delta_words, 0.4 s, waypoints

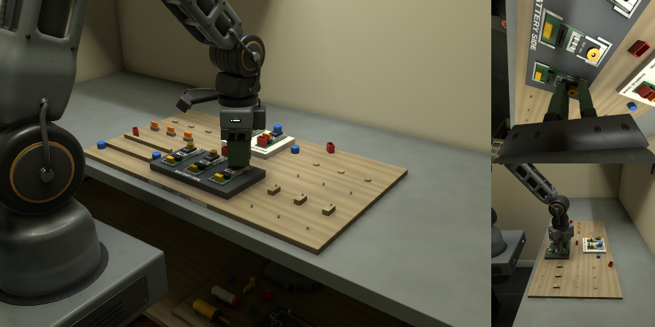R -17 367 803, 0 100 0, 9 0 100, 19. Base. Camera 426, -1 43 90, 100 2 0

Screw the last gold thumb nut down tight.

R left 1 ccw 37 close 19 B500500500
